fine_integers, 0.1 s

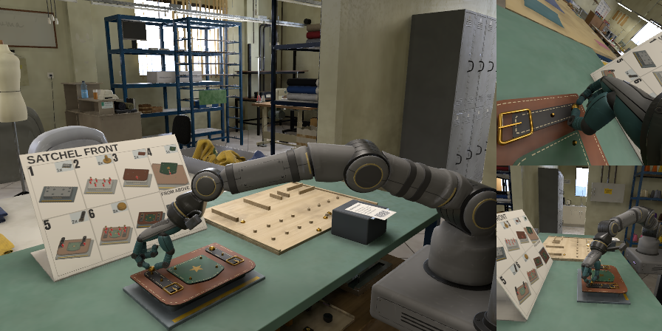R 490 526 50, -6 18 -98, 76 64 7, 4, tips 14 26 91, 15 48 92, 6 37 54. Base. Camera -171 876 450, 70 -67 -24, -69 -72 -1
48968,52586,5035,-12584,-27266,-2129,395,1446,2629,9073,1540,4824,9224,559,3744,5399,0,0,0

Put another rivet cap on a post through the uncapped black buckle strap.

49072,52569,4746,-12590,-27263,-2119,58,1481,3136,8858,1594,4410,8997,560,3746,5391,1,-4,0
